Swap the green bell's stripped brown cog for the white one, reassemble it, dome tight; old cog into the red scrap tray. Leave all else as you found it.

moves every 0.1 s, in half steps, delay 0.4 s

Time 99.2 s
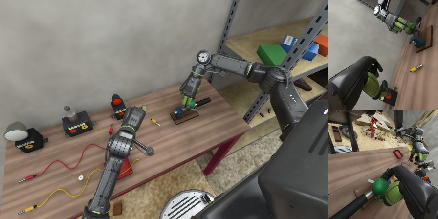C552 R534655386500600501453501412047t516516624i524578626m506579625r489543556l478542551e608604371 L473649358483577562457551425016t517475607i517431608m506457575r490460566l479461559e447654245

R499494497501388498500e427454482
R499492497501396498500e448454484
R499492497501412498500t501521496i499489498e470466488
R499494497499436497500e484482492
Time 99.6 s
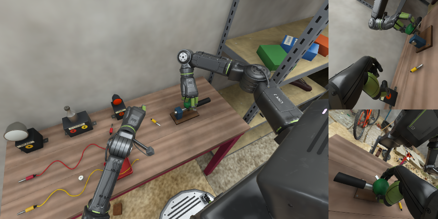C552 R534655386499600500533501406047t514516624i524578626m507579625r489543556l478542551e587601371 L473649358483577562457551425016t517475607i517431608m506457575r490460566l479461559e447654245

R501496496498468499500
Rt503521496
R503498499500500500500
R503498499
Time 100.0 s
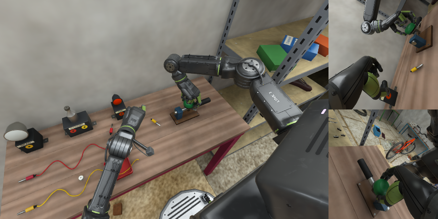C552 R533654386500600501586501450047t512516624i524577625m507579625r489543556l478542551e577593368 L473649358483577562457551425016t517475607i517431608m506457575r490460566l479461559e447654245

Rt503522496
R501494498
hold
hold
